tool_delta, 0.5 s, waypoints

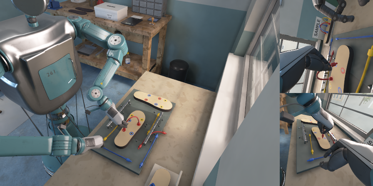R -180 722 457, -11 93 35, 95 0 30, 9, tips 15 30 124, 15 64 126, 6 44 75. L -55 717 577, 41 87 25, -63 7 77, 0, tips 15 -41 126, 16 -55 127, 7 -45 63. Base. Camera 817, 2 65 76, 100 -3 0

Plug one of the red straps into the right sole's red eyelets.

R500500500500500500501t500500500i500501500m500500500 L499511498517464517500t501483494i503516494m500500500 B500500500
